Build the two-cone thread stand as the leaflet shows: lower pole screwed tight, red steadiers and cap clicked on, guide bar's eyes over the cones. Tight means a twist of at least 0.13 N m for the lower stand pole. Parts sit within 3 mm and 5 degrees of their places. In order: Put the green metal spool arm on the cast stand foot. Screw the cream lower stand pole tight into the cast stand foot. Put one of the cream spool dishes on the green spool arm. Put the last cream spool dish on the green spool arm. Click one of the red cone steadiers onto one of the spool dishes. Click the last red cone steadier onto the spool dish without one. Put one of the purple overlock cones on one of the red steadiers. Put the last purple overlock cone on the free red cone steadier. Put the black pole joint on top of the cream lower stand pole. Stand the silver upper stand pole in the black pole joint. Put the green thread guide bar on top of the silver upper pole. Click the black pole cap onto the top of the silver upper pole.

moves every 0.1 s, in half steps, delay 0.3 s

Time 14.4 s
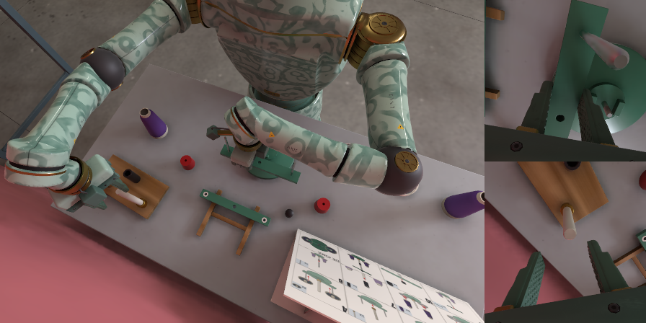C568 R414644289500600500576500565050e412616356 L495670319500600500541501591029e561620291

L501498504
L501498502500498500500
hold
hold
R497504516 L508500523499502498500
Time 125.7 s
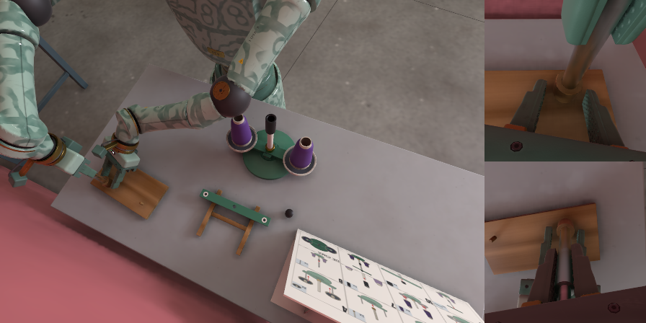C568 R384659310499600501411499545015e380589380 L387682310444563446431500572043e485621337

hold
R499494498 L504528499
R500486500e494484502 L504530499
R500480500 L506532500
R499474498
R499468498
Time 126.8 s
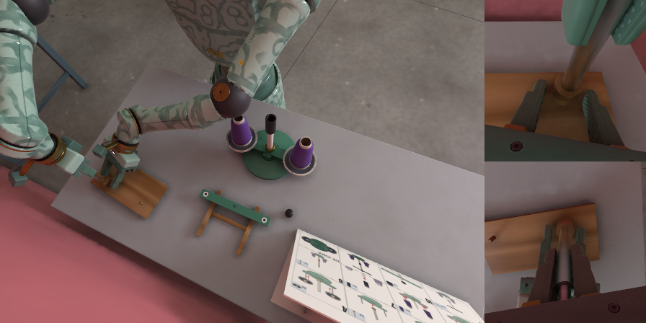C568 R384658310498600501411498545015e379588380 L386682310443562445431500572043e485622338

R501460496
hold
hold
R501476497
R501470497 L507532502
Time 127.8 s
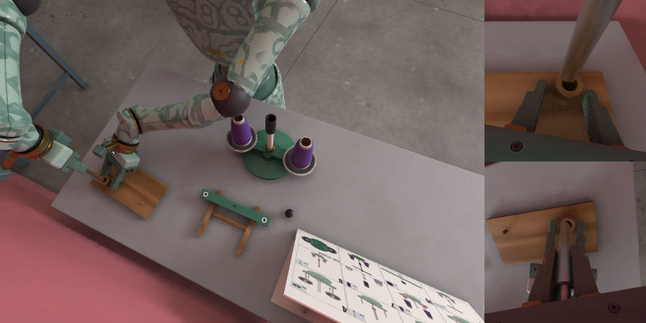C568 R384647310499600499411500545015e379583381 L387682310443562445431500572043e485622338

R497494499
R497476499
R497472499
R497480497
hold
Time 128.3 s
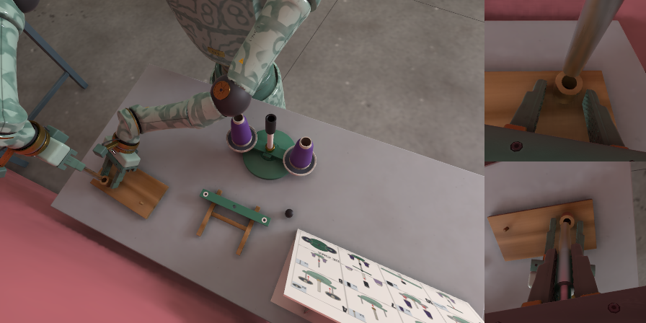C568 R384646310499600500411500545015e378582381 L387682311443562445431500572043e485622338

hold
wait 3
R496504495
R494504494
hold
hold
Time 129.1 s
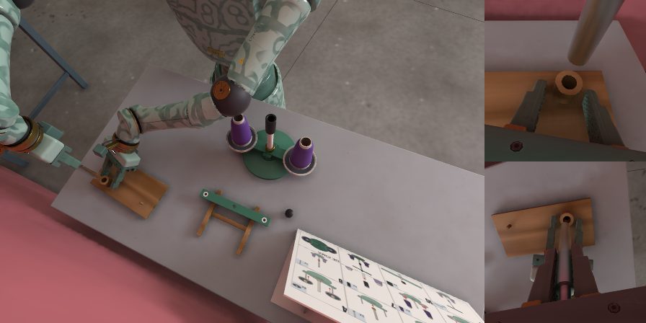C568 R384642310499600500411500545015e378580381 L387682311443562445431500572043e485622338

hold
L506510500
L510488503
L524456521e529482468
L544430542503500497500e546476456
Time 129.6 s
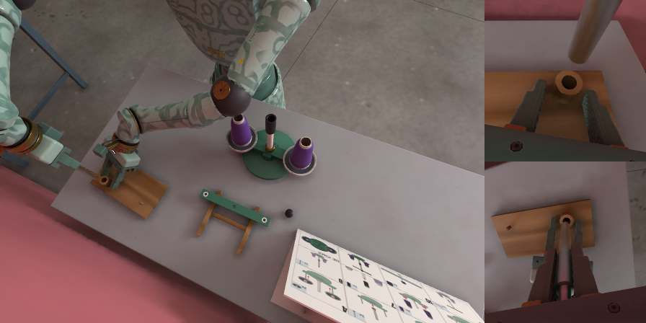C568 R384642310499600500411500545015e379580381 L387682311444562445431500572043e485622338

R503498503 L552454526511500490500e538474463
L550490497524500477500
L564508477537500461500
L586512474550500448500
L595508475555500445500
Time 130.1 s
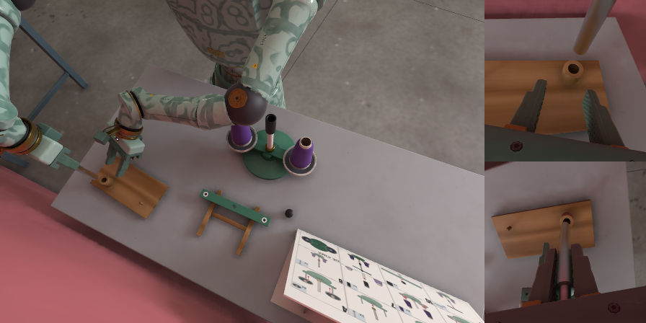C568 R384642309500600500411500545015e379580381 L395672316447567449430500572043e493618329

L592504478553500447500
L574500482546502456500
L554500489534502469500
L528498496517500483500
L510498499
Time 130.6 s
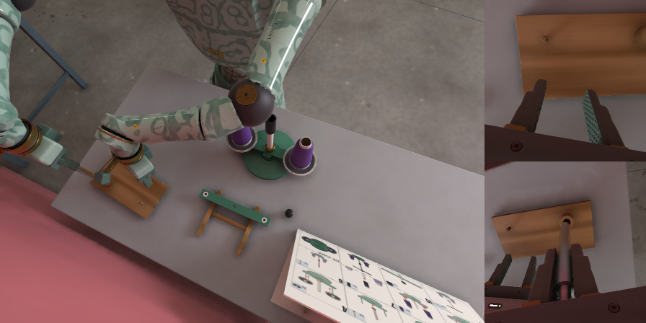C568 R383643309500600500411500545015e379580381 L419675308489599489430500572043e497608324

L502500499501500497500
hold
hold
hold
hold
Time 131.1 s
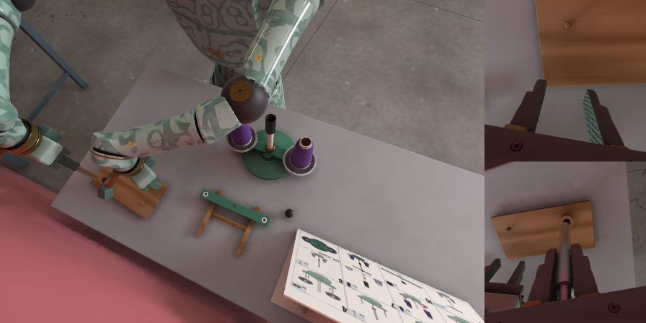C568 R383643309500600500411500545015e379580381 L424675307500600500431499572043e494607325

B500503500
R501498502 B500512501
B500525503
B499538504
B499548505
B499554506
B499558507
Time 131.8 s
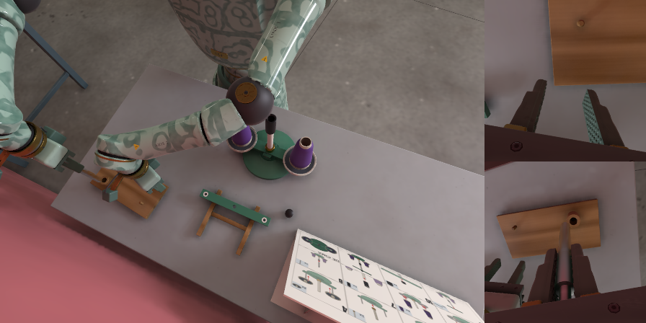C568 R386643308500600500411500545015e384580378 L427675305500600500430500572043e499607322

B499558507
L503498501 B499554506
B499548505
B499539504
B499527503
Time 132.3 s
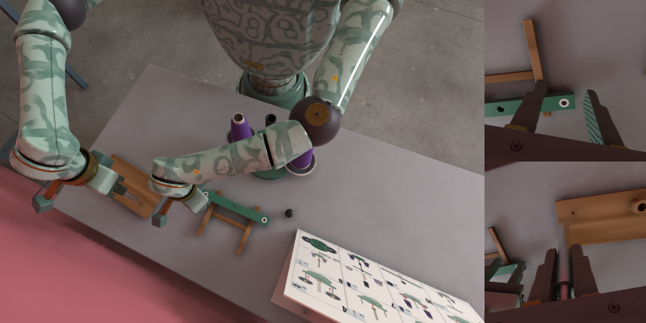C568 R416643293500600500410500543015e412580363 L457675291500600500429500570043e528607310

B500514502
R497500503499500498500
hold
hold
hold
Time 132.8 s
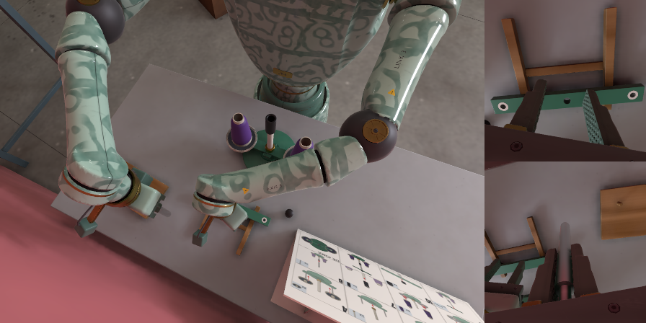C568 R438643283499600500409499542015e430580354 L479675282499600500428499569043e547607303

L518488504
R501498504 L538478510500500500508
R515490512 L560468515
R531478523 L576458517
R549468538 L588450520
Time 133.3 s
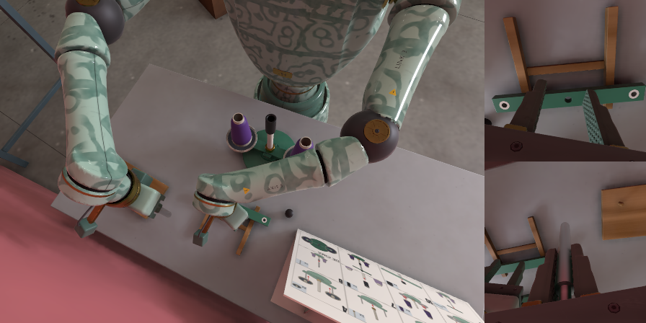C568 R438643282500600500409500541015e430580354 L480674282500600500428500569043e549606302

R562462550 L593450522
R571456557 L595448522
R574454559 L595450522501500497500
R576454560 L595450523
R576454560 L593450522
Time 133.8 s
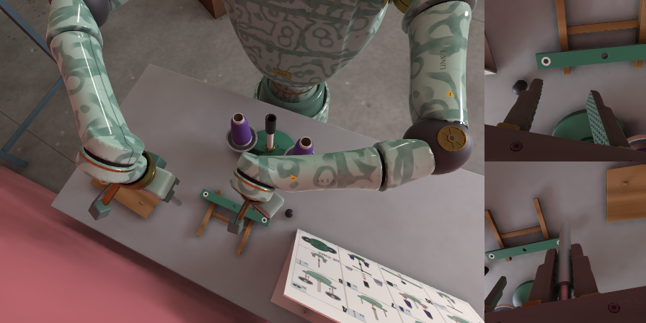C568 R447637290500600499409500542015e425573358 L500663287499600500427499569051e573600294

R577454562 L590450521
R577454562 L584454521
R576454560 L565464517
R576456558 L546474511
R576456558502500499500 L526486508
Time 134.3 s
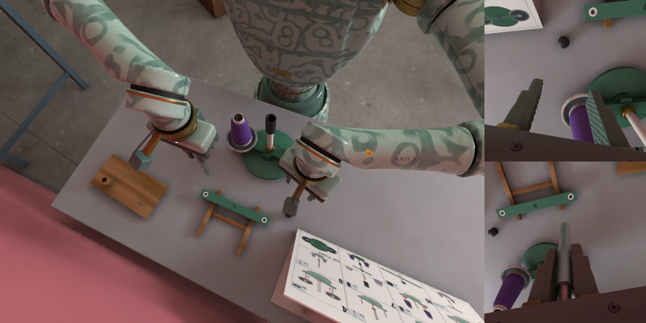C568 R466626304500600499409500542015e424560363 L523650292499600500427500569051e598590295

R575454561
R571456557503500501500
R565462551
R553470541
R537478527
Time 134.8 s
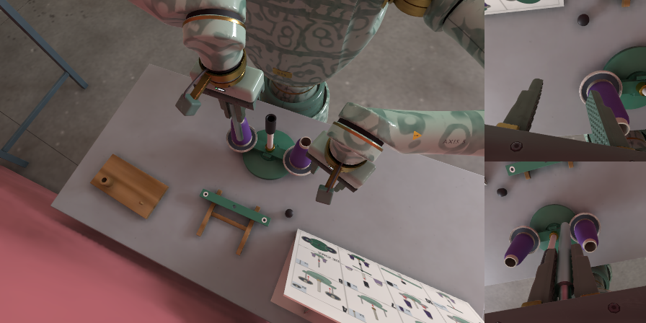C568 R487614319500600499409500542015e432547365 L536643295500600500427499569051e609587298

R518488515
hold
hold
L500500500498500501500
hold
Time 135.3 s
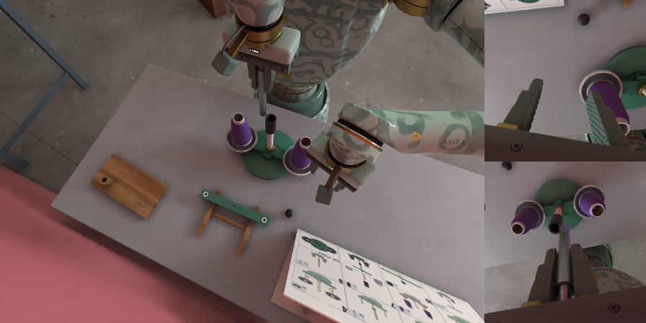C568 R501606330499600500409500542015e440539366 L536643295500600501427500569051e608587298

hold
R501498502 L501498502
hold
R503498503
R505496502
R503494503
R501496504
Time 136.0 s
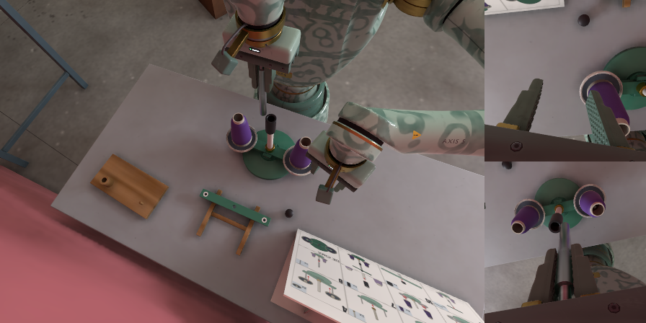C568 R501606330500600500409500542015e440539366 L536643295500600500427500569051e609587298

hold
hold
R502500499
R511502494
R518504491
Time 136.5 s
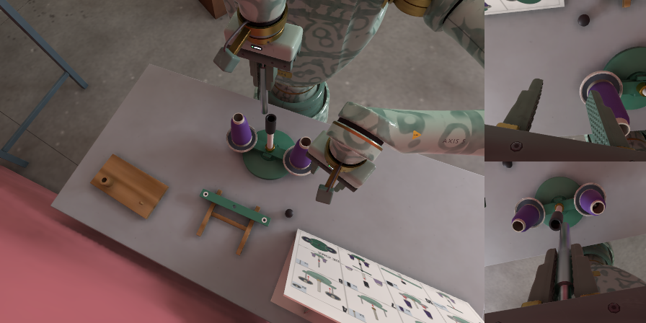C568 R502606331500600500409500542015e440539366 L536643295500600500427500569051e609587298

R518508491
R513510493
R506512498
R502512499
R500512500
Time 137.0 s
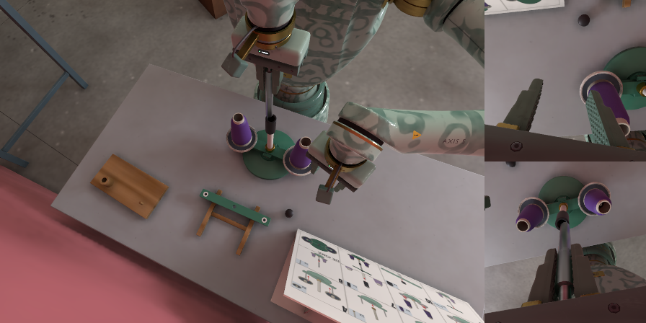C568 R505606329499600500409500542015e443540364 L536643295500600500427500569051e609587298

R501512502
R501508502
hold
hold
hold
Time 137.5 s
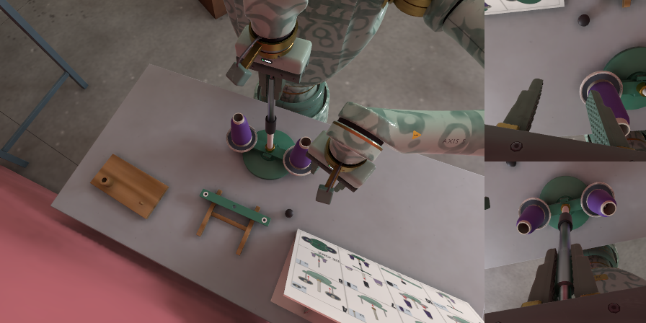C568 R506610328500600500409500542015e444541362 L536643295500600500427500569051e609587298

R501512502
R501526502
R501526502
R500518500
R501508502
hold
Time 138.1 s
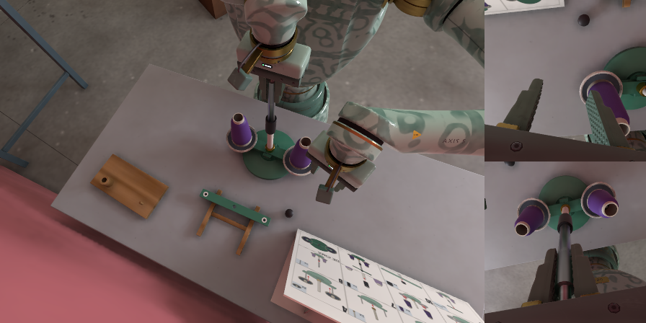C568 R506614328499600500409500542015e444543361 L536643295500600500427500569051e609587298

hold
R500502500
R498500501502500499521
hold
R501498502
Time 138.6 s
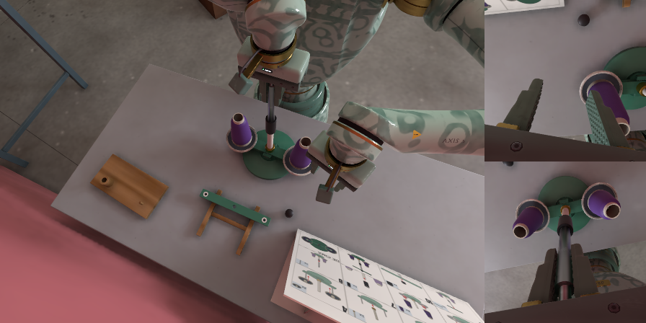C568 R506616328499600500409500542015e444544360 L536643295500600500427500569051e609587298

hold
hold
hold
hold
hold
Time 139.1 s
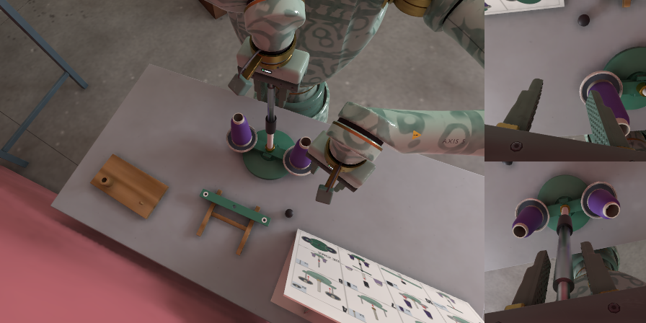C568 R506616328500600500409499542036e443544360 L536643295500600500427500569051e609587298

R500498500
R500488500
R497478499500498500500
R492478488497488499500
R482488473497478499514
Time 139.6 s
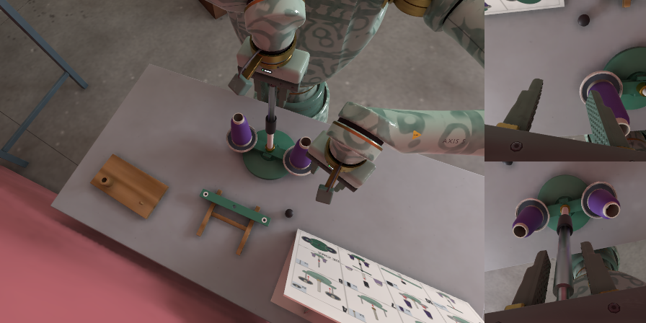C568 R506616328500600500409499542036e443544360 L536643295500600500427500569051e609587298

R471506453500466500500
R461524438500456500500
R457540433498452501500
R457548433497450499500
R460556436497446499500
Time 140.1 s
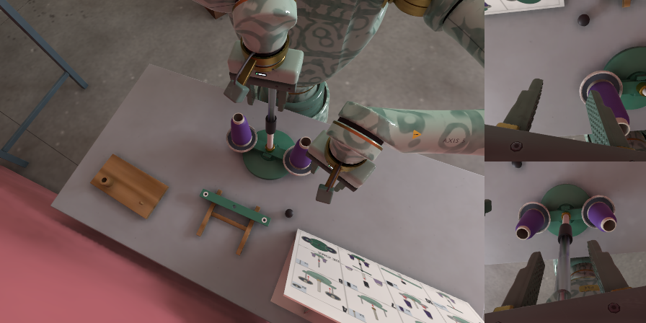C568 R502613322500600500404500527050e441547360 L536643295500600500427500569051e609587298

R461564439496446501500
R465570442496448501500
R469574447496448499500
R471580455496446499500
R475584460496446501500
